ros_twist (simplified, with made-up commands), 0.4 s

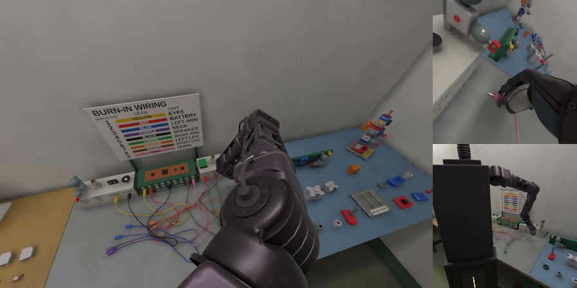R 209 -504 65, 9 -2 -100, -81 -59 -6, 7, tips 12 30 104, 20 49 106, 5 50 105, -8 36 47, -18 35 43. Base. Head -60 46. Camera 90 -73 793, 35 -60 -72, -87 -50 0

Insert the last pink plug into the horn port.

twist: {linear: {x: 0.045, y: -0.053, z: -0.001}, angular: {x: 0.01, y: 0.00, z: -0.05}}
gripper: {position: 0.000}
thumb: {thumb_x: 0.001, thumb_y: 0.011, thumb_z: -0.006}
index: {index_x: -0.001, index_y: -0.005, index_z: -0.002}
middle: {middle_x: 0.000, middle_y: -0.003, middle_z: -0.001}
ring: {ring_x: 0.000, ring_y: 0.000, ring_z: 0.000}
little: {little_x: 0.000, little_y: 0.000, little_z: 0.000}
cmd_vel: {linear: {x: 0.000, y: 0.000}, angular: {z: 0.000}}
head: {pan: 0.00, tilt: 0.00}
